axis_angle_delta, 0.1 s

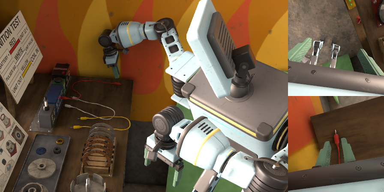R -30 -744 886, -18 20 -96, 76 65 0, 26. L 431 -39 1033, 0 0 -100, 0 -100 0, 110. Base. Camera 1122 470 1902, -62 -55 -56, -69 72 7

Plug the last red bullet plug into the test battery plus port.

right position: 0.0 0.0 -0.3; rotation: -0.53 -0.18 -0.83 0.5
left position: 0.0 0.0 0.0
base: 0.0 0.0 0.0
